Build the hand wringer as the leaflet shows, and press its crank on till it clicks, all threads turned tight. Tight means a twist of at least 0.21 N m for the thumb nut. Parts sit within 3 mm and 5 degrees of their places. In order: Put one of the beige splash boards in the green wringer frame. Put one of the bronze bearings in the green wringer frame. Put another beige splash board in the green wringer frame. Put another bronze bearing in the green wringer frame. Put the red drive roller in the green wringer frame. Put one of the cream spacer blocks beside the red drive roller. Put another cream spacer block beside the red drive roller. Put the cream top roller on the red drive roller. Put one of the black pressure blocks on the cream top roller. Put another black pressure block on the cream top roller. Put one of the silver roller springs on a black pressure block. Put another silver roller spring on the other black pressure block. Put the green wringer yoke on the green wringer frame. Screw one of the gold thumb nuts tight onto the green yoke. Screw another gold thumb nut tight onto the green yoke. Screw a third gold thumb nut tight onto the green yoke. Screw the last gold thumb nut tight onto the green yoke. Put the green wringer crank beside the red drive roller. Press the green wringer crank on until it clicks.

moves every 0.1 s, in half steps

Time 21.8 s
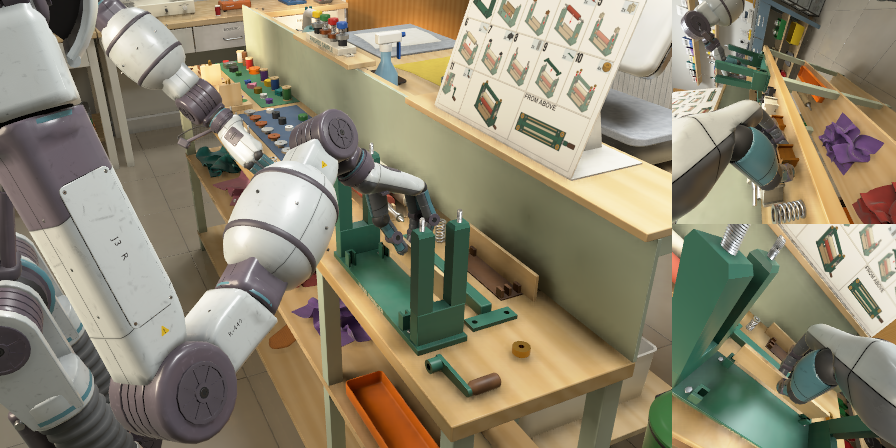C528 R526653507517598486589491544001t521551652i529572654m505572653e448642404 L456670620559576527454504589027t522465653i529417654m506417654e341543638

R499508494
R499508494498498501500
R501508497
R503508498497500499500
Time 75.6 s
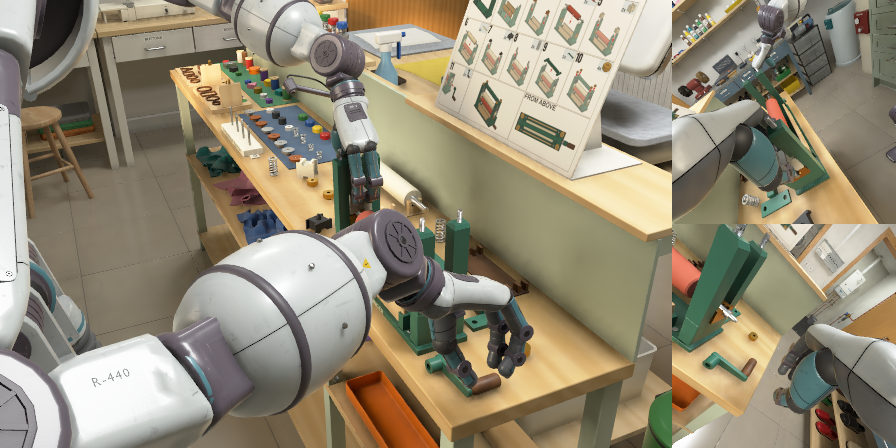C528 R544651422522597490588485545025t521535653i530580655m505580654e441585323 L504641536502600495463506593028t522466653i529417654m506418654e413555631

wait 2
L498500501
Lt501484496i500510497m500505498
L500500500t500495499i500504499m500502499
Lt500501500i500499500m500499500
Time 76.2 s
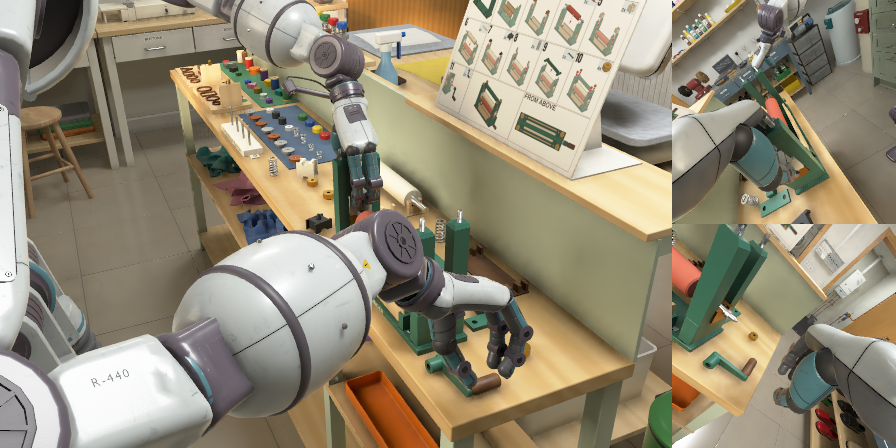C528 R544651422522597490588485545025t521535653i530580655m505580654e441585323 L504642536502600495463506593029t522467653i530417654m506418654e413555631

hold
L500496500i500499500m500499500
L500472500t500501500i500499500m500499500
L503440501500502500500i500499500m500498500
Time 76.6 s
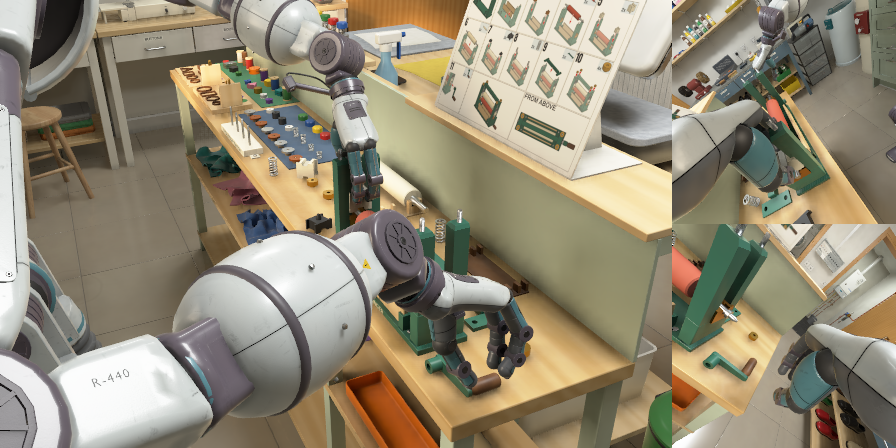C528 R544651422522597490588485545025t521535653i530580655m505580654e441585323 L504638536502600495463506593033t521469653i530415654m506416655e413555632

L510408501500512500500t500505500i500495500m500495500e507460505
L515392503500524500500t500507500i500494500m500493500e519456501
L519382512501534502500e526456496
L517384529501538502500e521462497
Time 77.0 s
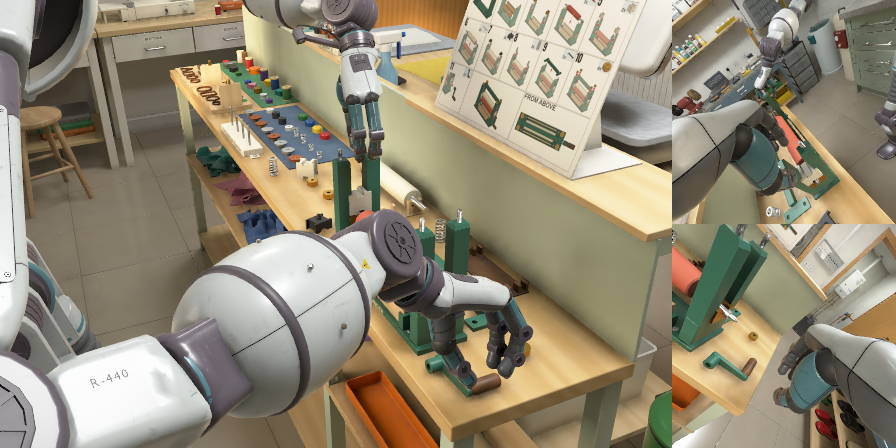C528 R544651422522597490588485545025t521535653i530580655m505580654e441585323 L507616538502600495480505598045t521475653i530409654m506409655e415546632

L505406564501538502500i500499500e500470504
L491440600499534503500e477480511
L478474624499528503500e457490518
L473496632500522500500e451496519
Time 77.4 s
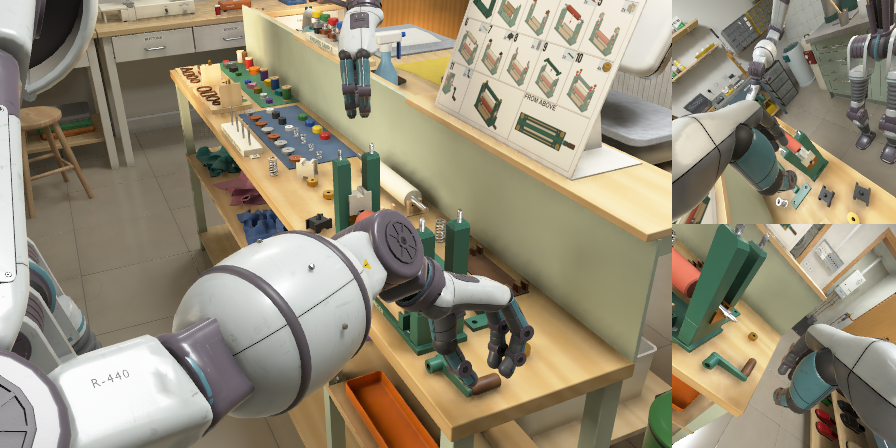C528 R544651422522597490588484545025t521535653i530580655m505580654e441585323 L505605558501600494502506600046t521475653i530409654m506408655e411542634

L470514631501518502500e451502519
L472516630501518502500e455502515
L471520628501516502500e460500512
L468528628503516501500e462502511
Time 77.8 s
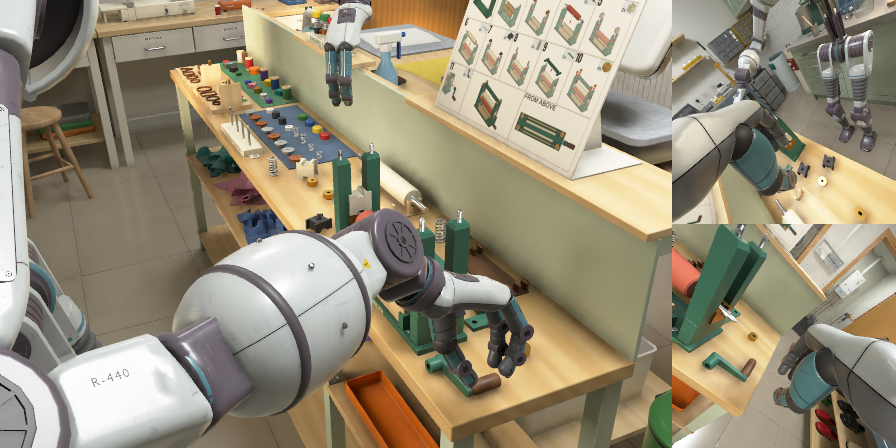C528 R544651422522597490588484545025t521535653i530580655m505580654e441584323 L498608584500600494514506599046t521475653i530409654m506408655e401542638

L463544623503514501500e466508509
L462554617503512501500e469512507
L460566609501510502500e473516505
L457582600502508503500e476522503
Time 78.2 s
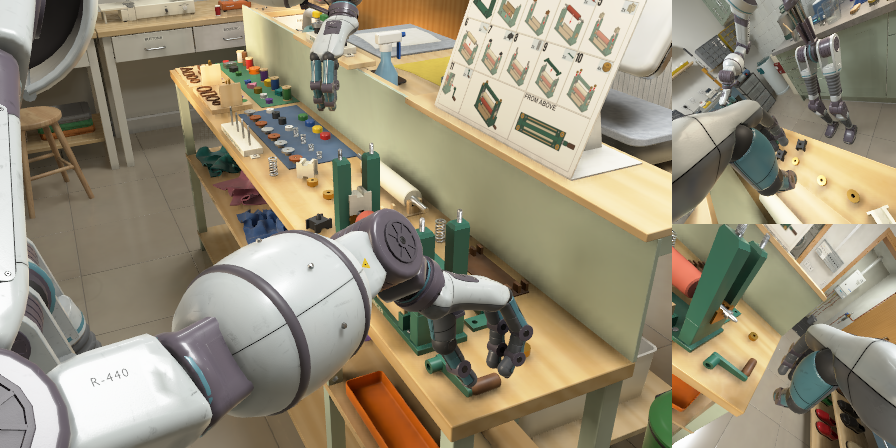C528 R544651422522597490588485545025t521535653i530580655m505580654e441585323 L490620607499600494522506597046t521475653i530409654m506408655e394544639

L456592591503506501500e478524501
L456596584e479526500
L456600579503502501500e486528499
L457600576503504501500e492532498
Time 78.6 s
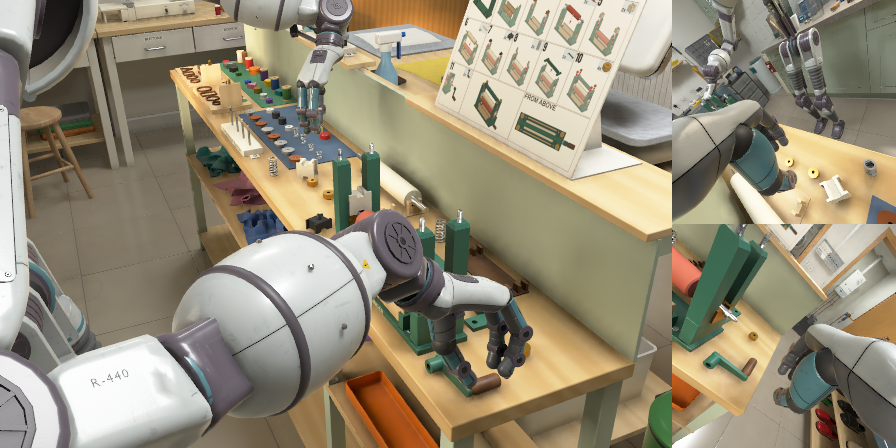C528 R544651422522597490588485545025t521535653i530580655m505580654e441585323 L481639624499600495525506597046t521475653i530409654m506408655e390550639

L460596570e497530495
L465590560e500530493
L478572538e508526493
L488556519
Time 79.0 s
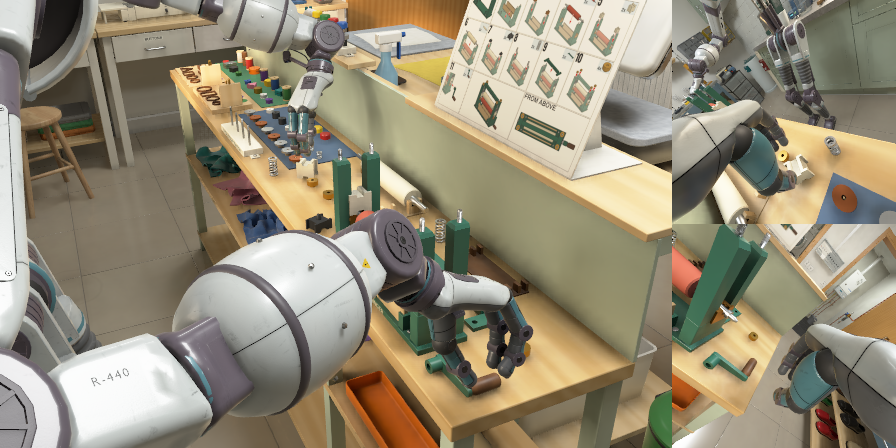C528 R544651422522597490588485545025t521535653i530580655m505580654e441585323 L474656634499600495526506596046t521475653i530409654m506408655e391556638

L497528506
hold
hold
L499500498
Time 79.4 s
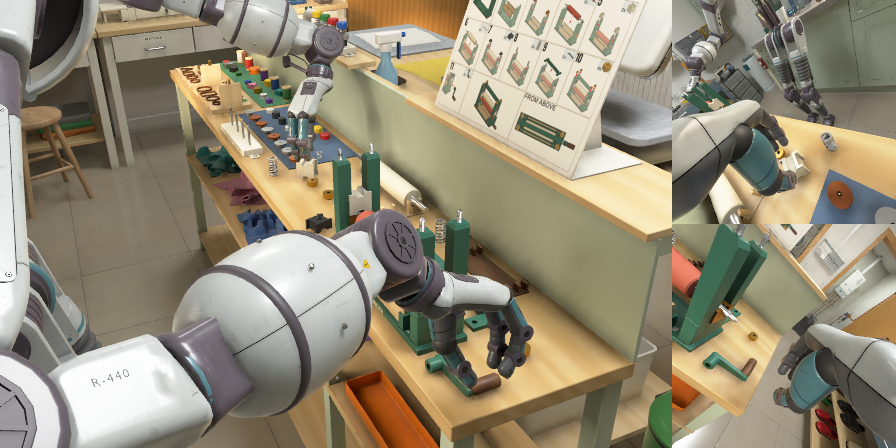C528 R544651422522597490588485545025t521535653i530580655m505580654e441585323 L474658635499600495526505597046t521475653i530409654m506408655e391558637

L499504498
L500514500
L502524499t500499500i500501500m500502500
L502530499t500498500m500501500
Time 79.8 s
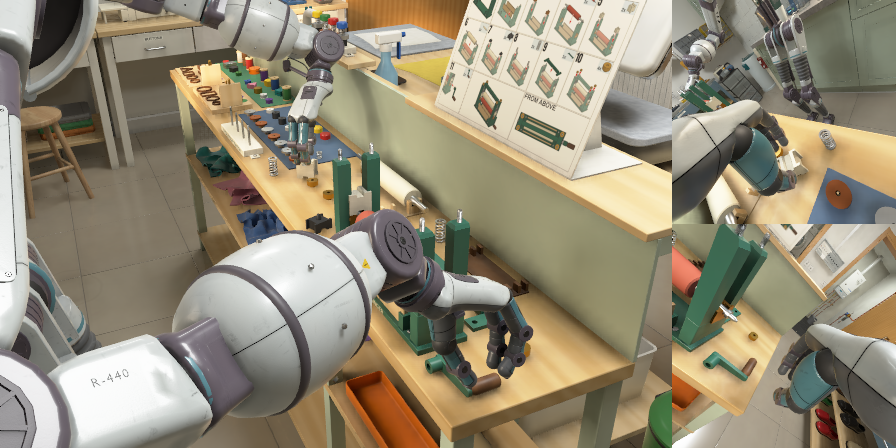C528 R544651422522597490588485545025t521535653i530580655m505580654e441585323 L474661635499600495526505597045t521475653i530409654m506409655e392559637

L502530499t500492499i500505499m500503499
L500526500500502500500t500498500i500502500m500503500
L498520501t500497500i500503500m500505500
L498512501t500499501i500503501
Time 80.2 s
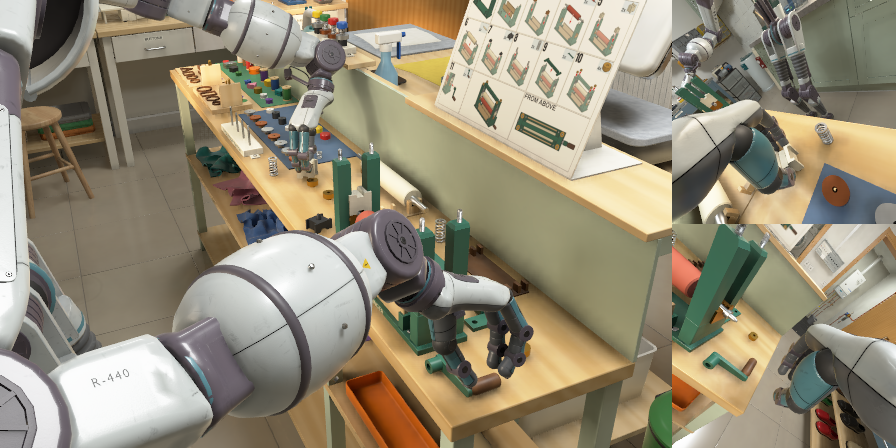C528 R544651422522597490588485545025t521535653i530580655m505580654e441585323 L474666635499600495527505596037t521471653i530413654m506414654e394562636

Lt500498501m500504500
Lt500497500i500503500
Lt500494499i500504499m500503499
Lt500499500i500502500m500501500
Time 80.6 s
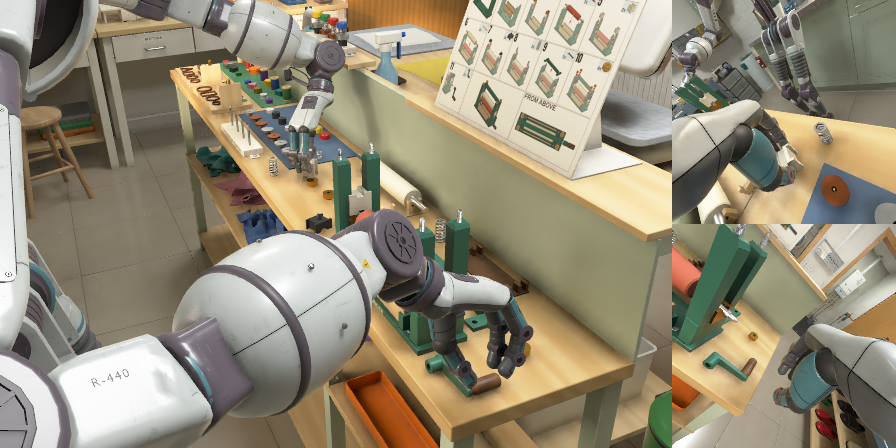C528 R544651422522597490588485545025t521535653i530580655m505580654e441585323 L474667635499600495527505596031t522468653i530416654m506416654e394562636

Li501500500
Lt500492498i500505499m500503499
Lt501482495i500511497m500506498
Lt502477493i499514496m500507497
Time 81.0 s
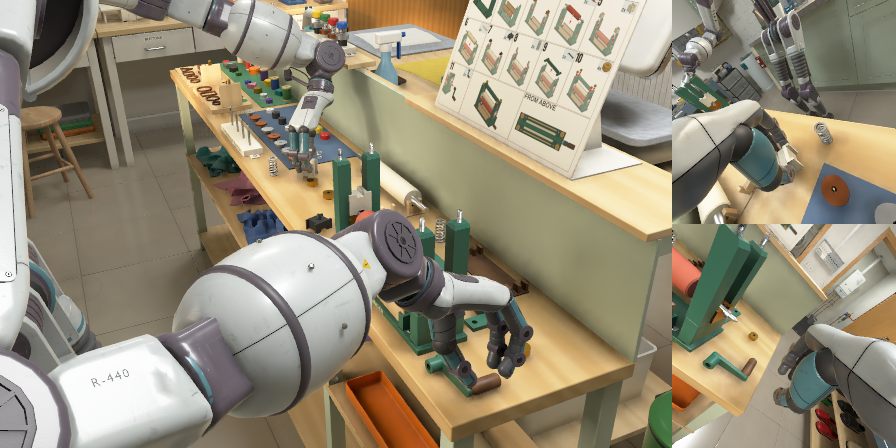C528 R544651422522597490588485545025t521535653i530580655m505580654e441585323 L474667635499600496527505596029t521466652i530417654m506417654e394562636

Lt502479494
Li500514496m500508497
Lm500508498
hold
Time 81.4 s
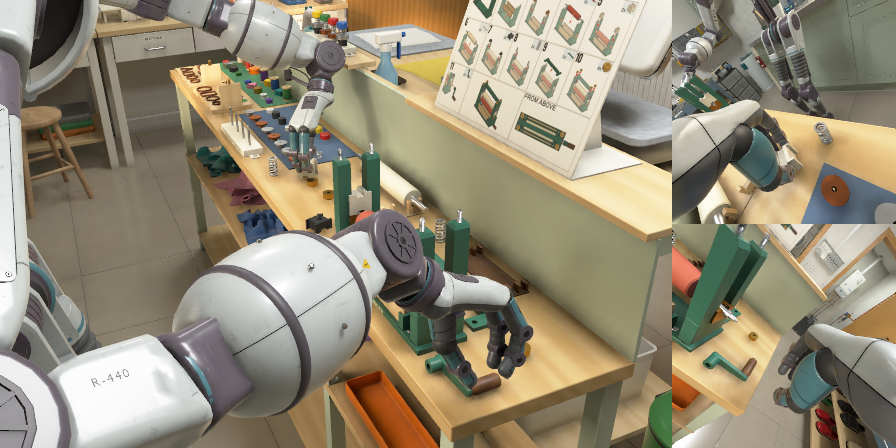C528 R544651422522597490588485545025t521535653i530580655m505580654e441585323 L474667635499600495527505596028t522466652i530418654m506417654e394562636

Lt502479494
L502496499
L502472496
L505444488e488468512
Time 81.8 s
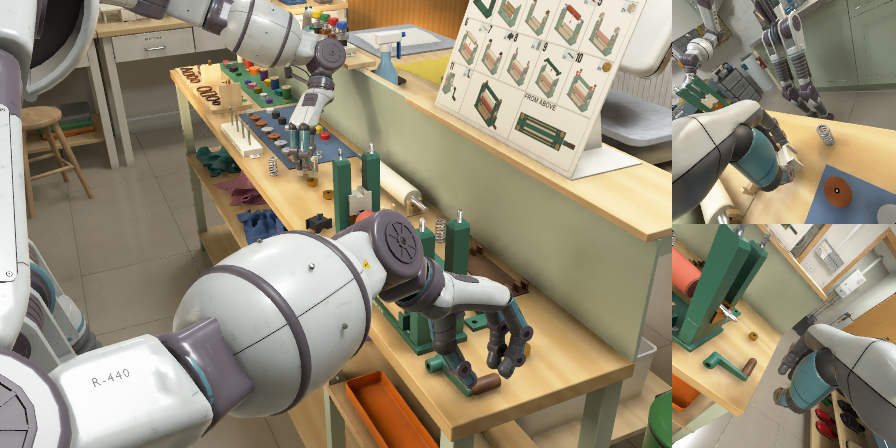C528 R544651422522597490588485545025t521535653i530580655m505580654e441585323 L475663634499600496527505596028t522466652i530418654m505417654e393561636

L521424460
L536422428
L549424406498498501500
L554422403e522476501
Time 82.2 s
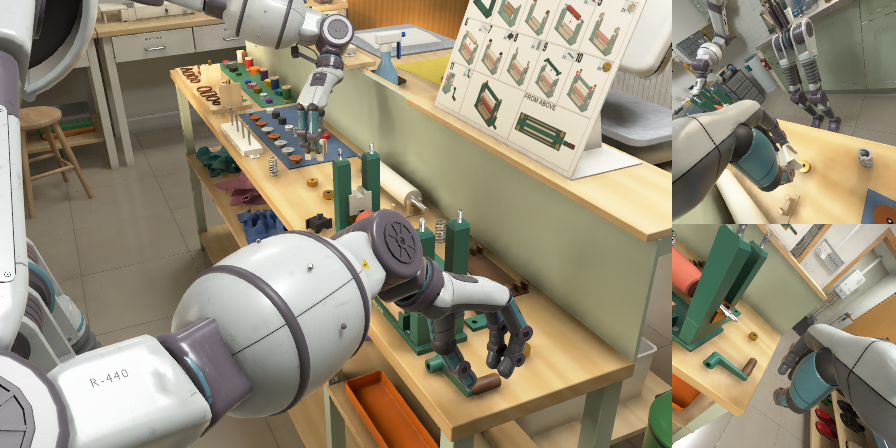C528 R544651422522597490588485545025t521535653i530580655m505580654e441585323 L482647620499600496526504597028t522466652i530418654m505418654e393555638

L554424403498498501500e530474499
L553424401500498500500e533478497
L550426399498496501500e534482494
L548428395497494499500e535484493
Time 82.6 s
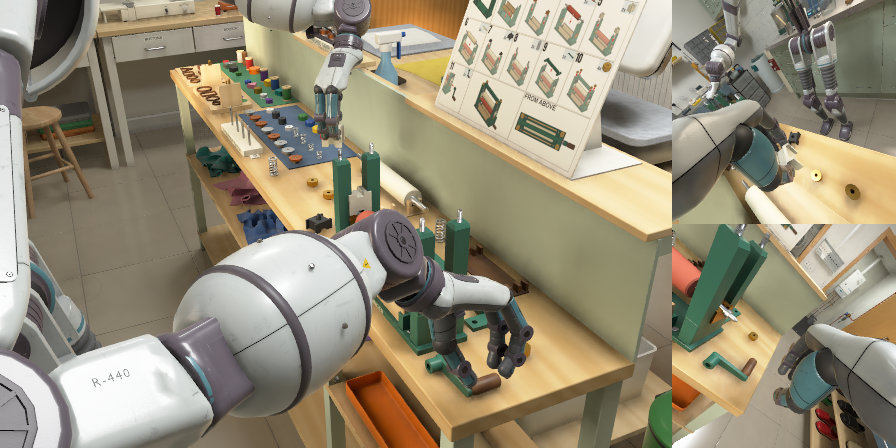C528 R544651422522597490588485545025t521535653i530580655m505580654e442585323 L493632599498600496524504597028t522466652i530418654m505418654e399550637

L545434390497492499500e536486490
L542438390497492499500e538486489
L540442386497490499500e541486487
L538446383500488500500e541488487
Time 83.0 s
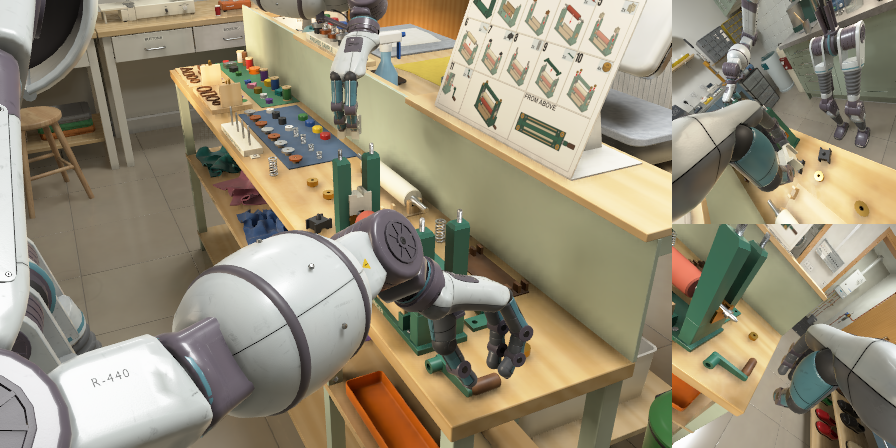C528 R544651422522597490588485545025t521535653i530580655m505580654e441585323 L502620576499600495517505598028t522466652i530418654m505418654e407547635

L533450379500486500500e543488486
L532450377497484499500e545488485
L530452378497484499500e547486482
L532452377497484499500e553486476
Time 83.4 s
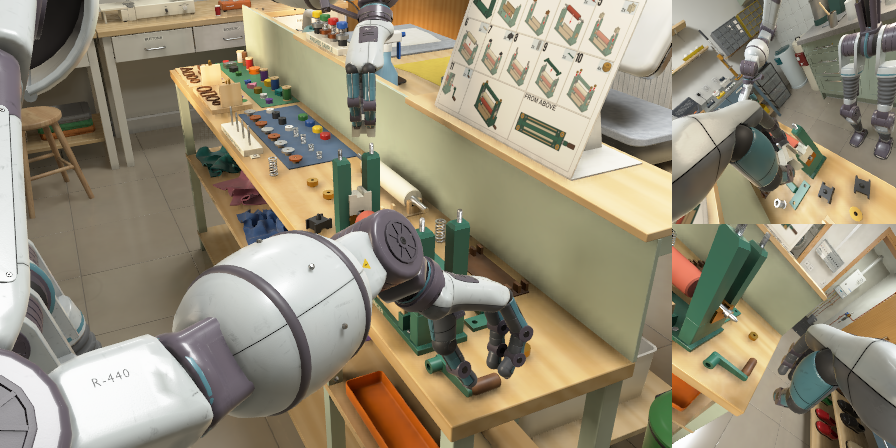C528 R544651422522597490588485545025t521535653i530580655m505580654e442585323 L509609551499600496506504600028t521466652i530418654m505418654e418544632

L533454379499484498500e558482473
L534460376499482498500e562484468
L533468374497482499500e567484463
L535474373497482499500e571484458
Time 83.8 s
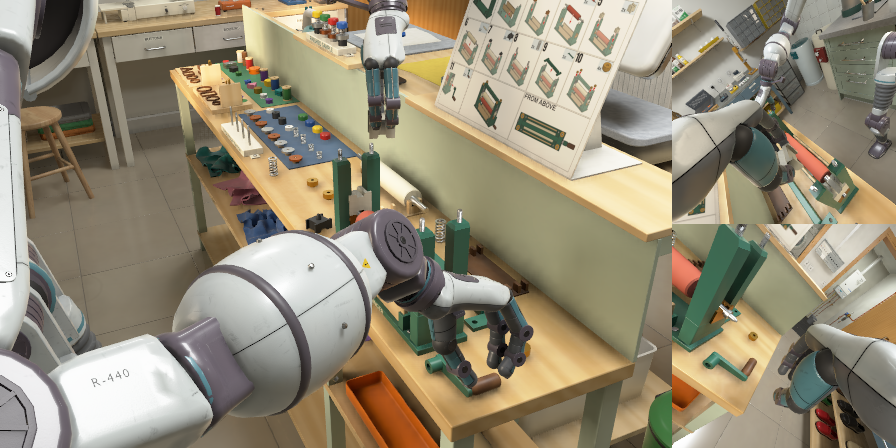C528 R544651422522597490588485545025t521535653i530580655m505580654e441585323 L516601526499600495494505600028t522466652i530418654m505418654e431540625

L535488370499482498500e574486452
L537498369499480498500e577488446
L537506369498478497500e576486439
L538516371498478497500e576490432
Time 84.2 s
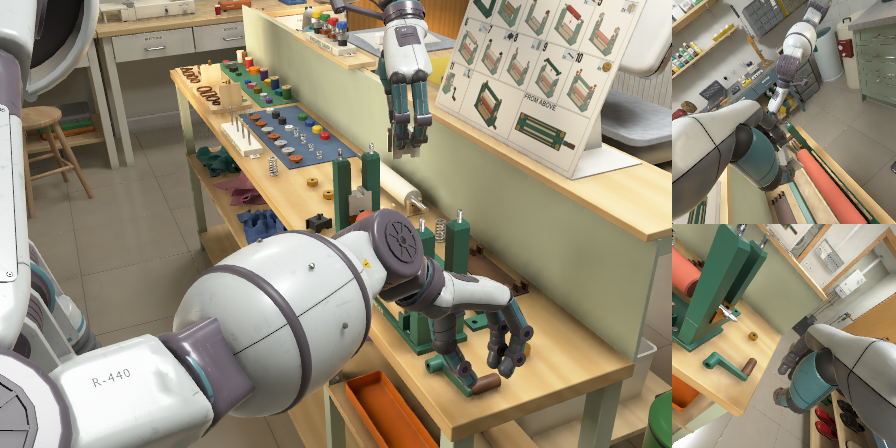C528 R544651422522597490588485545025t521535653i530580655m505580654e442585323 L524601500500600495480505598028t521466652i530418654m505418654e447537614

L536522372499478498500e577492425
L537524374499478498500e575490419
L536528379499480498500e571490419
L532530393498482497500e561494422
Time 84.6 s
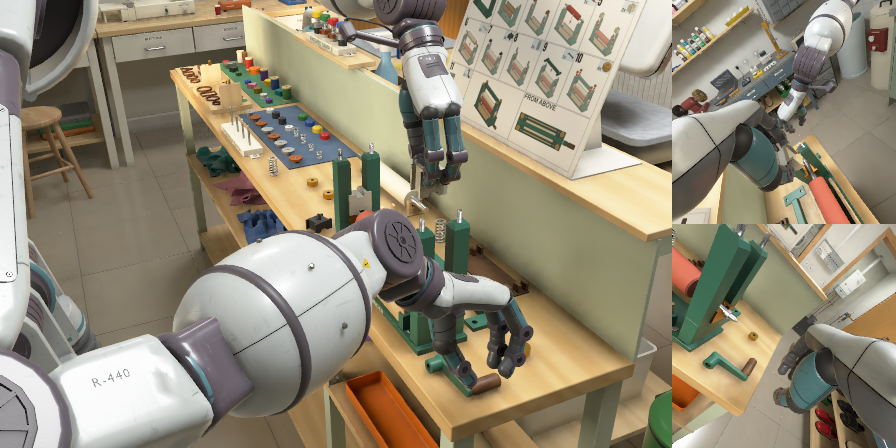C528 R544651422522597490588485545025t521535653i530580655m505580654e442585323 L531606474501600495466505594028t521466652i530418654m505418654e463534597

L522536427498488497500e540506446
L511538463498494497500e519514470
L505530493
L502512503499498498500
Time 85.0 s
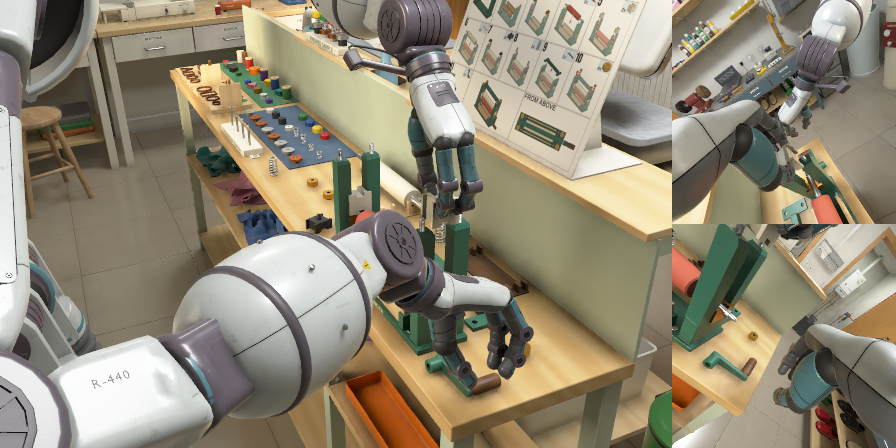C528 R544651422522597490588485545025t521535653i530580655m505580654e442585323 L534612467502600495463506593028t521466652i530418654m505418654e469536590

hold
L500500500
hold
hold
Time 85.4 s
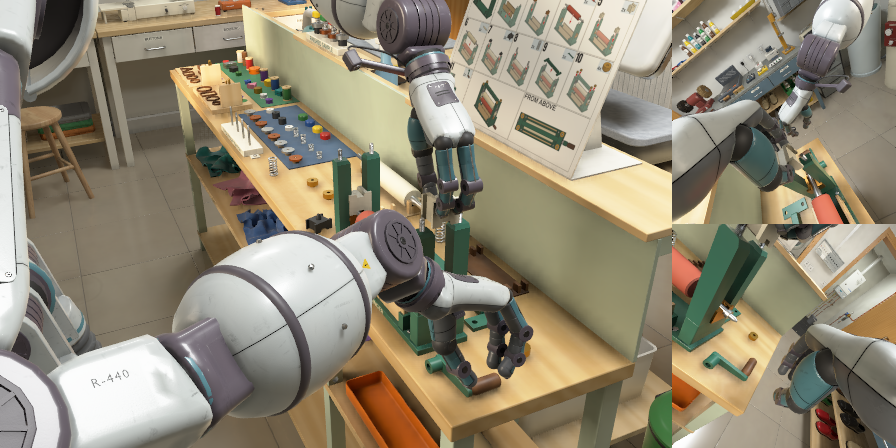C528 R544651422522597490588485545025t521535653i530580655m505580654e441585323 L534612467502600495462506592028t521466652i530418654m505418654e468536590

L503508501502500499500
L503516501501500497500
L502522499501500497500
L500524500
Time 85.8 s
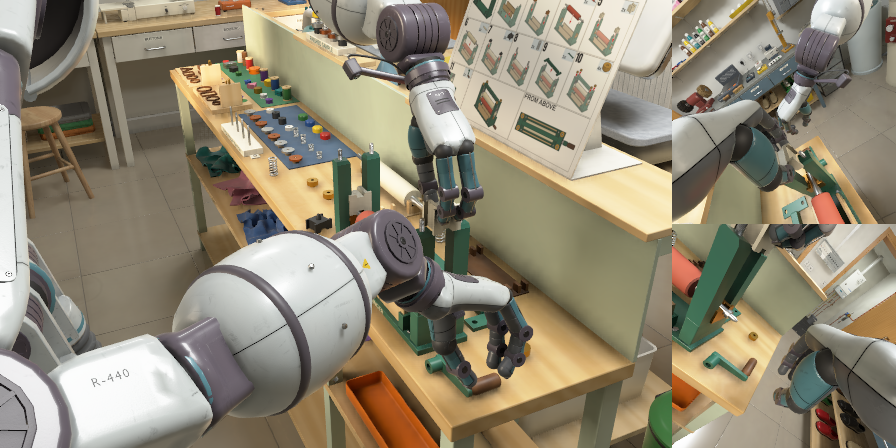C528 R544651422522597490588485545025t521535653i530580655m505580654e441585323 L534616467503600495462506592028t521466652i530418654m505418654e469538589

L500524500
L500530500
L500542500
L500558500e502528492
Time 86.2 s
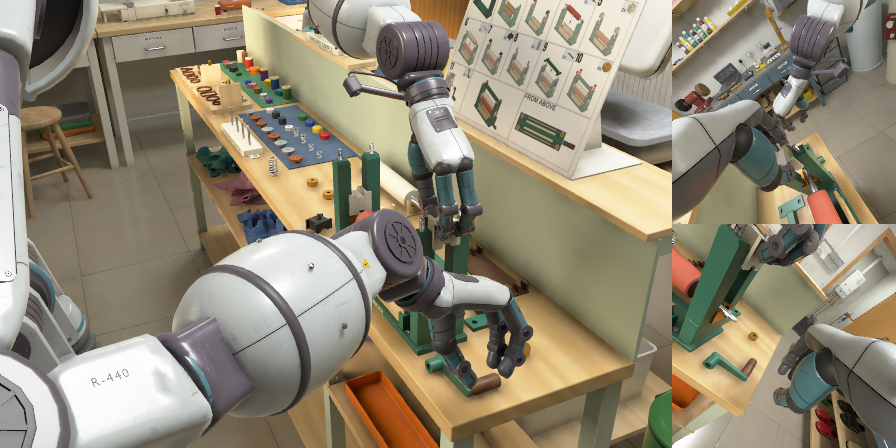C528 R544651422522597490588485545025t521535653i530580655m505580654e441585323 L534623467503600495462506592028t521466652i530418654m505418654e469542589

L500570500e503532489
L500572500
L500568500
L500558500
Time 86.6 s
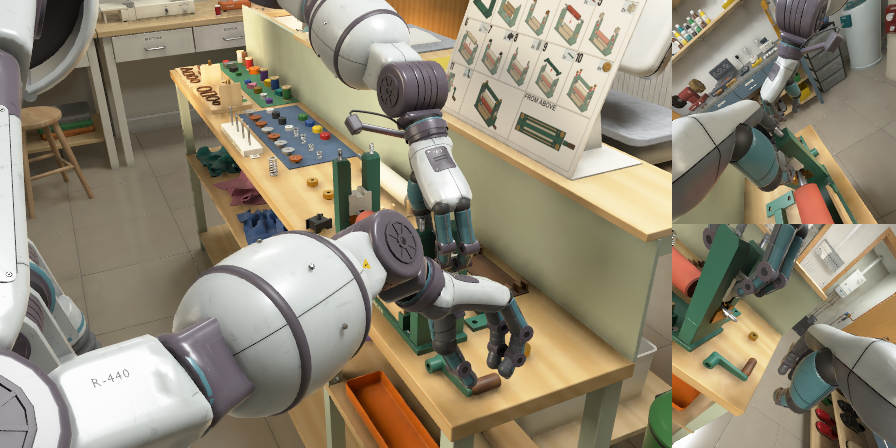C528 R544651422522597490588485545025t521535653i530580655m505580654e442585323 L534637467503600495462505592028t522466652i530418654m505418654e469549587

L500540500
L500526500
L500514500
hold
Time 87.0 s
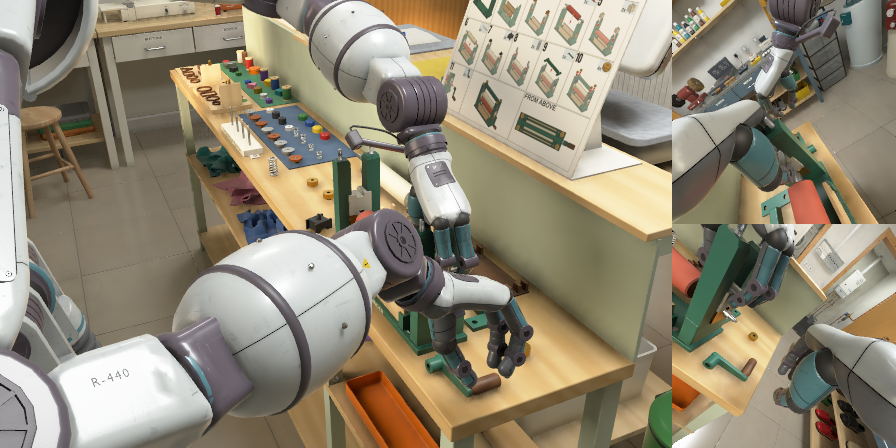C528 R544651422522597490588485545025t521535653i530580655m505580654e442585323 L534642467504600495462506592028t522466652i530418654m505418654e469553586

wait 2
L500502500t502484496i499511497m501506497
L502500499t501495499i500504499m500502499
Lt500501500i500499500m500499500
L501496497
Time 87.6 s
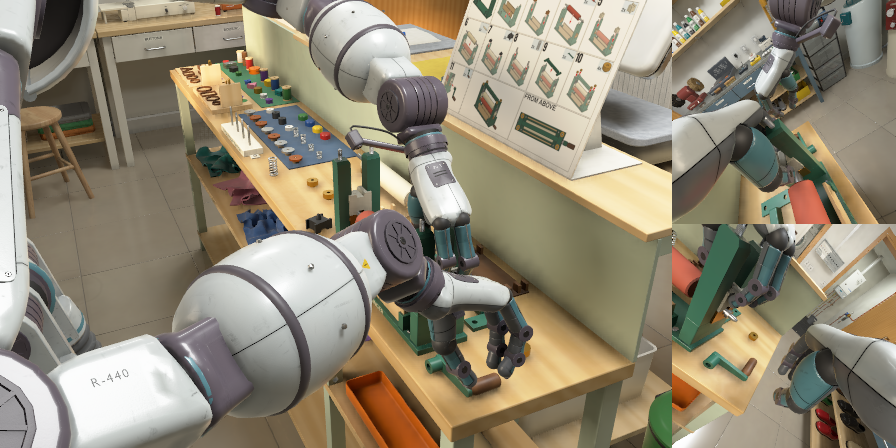C528 R544651422522597490588485545025t521535653i530580655m505580654e441585323 L534642467503600495462505592031t522468653i530417654m506417654e469553586

L501472497i500499500m500499500e504476502
L502442499t500500499i500499500m500499500e504458507
L502416499t500502500i500497500m500497500e502446511
L497410499t500502500i500498500e499448514
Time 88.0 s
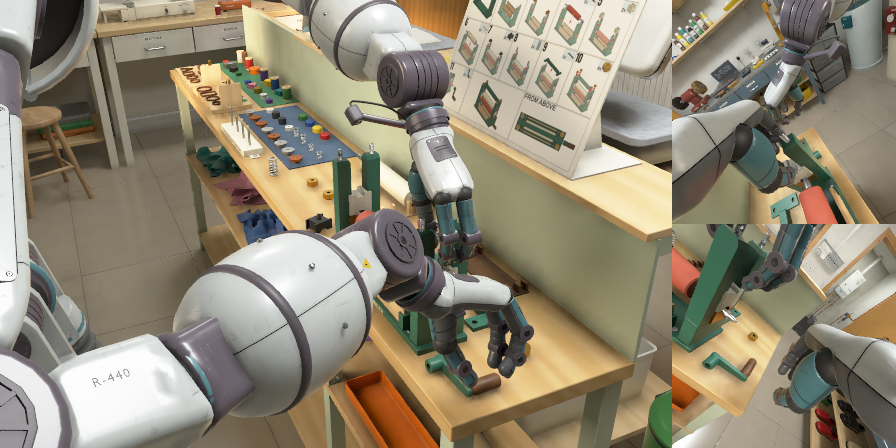C528 R544651422522597490588485545025t521535653i530580655m505580654e442584323 L534630467504600495462506592034t521469652i530415654m506415654e469547587

L492406498498492497500t500505500i500495500m500494500e495444519
L484408500496484493500t500508500i500492500m500492500e486442531
L471418522490472487500e463458556
L459436549489462485500t500504501e437496583
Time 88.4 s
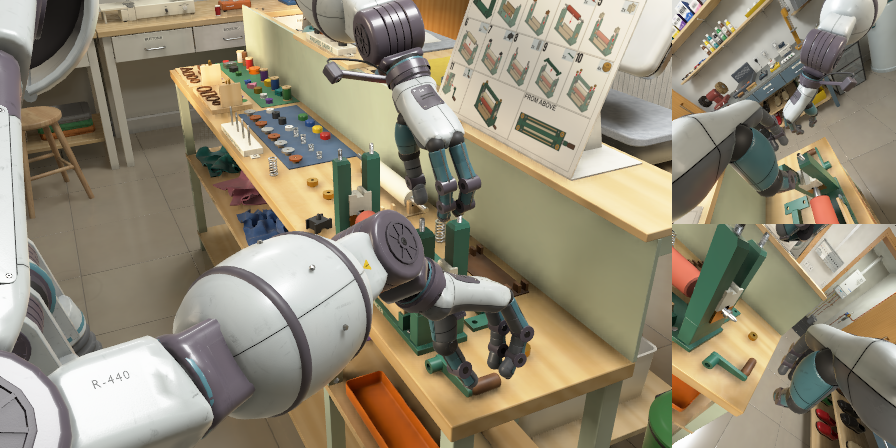C528 R544651421522597490588485545025t521535653i530580655m505580654e441585323 L531612469511599492450512586049t521477652i530407654m506407654e466536594

L455462585489462485500e415526601
L457484613492468491500e401532604
L463502631494474494500e392528600
L466510631496478498500e387520592
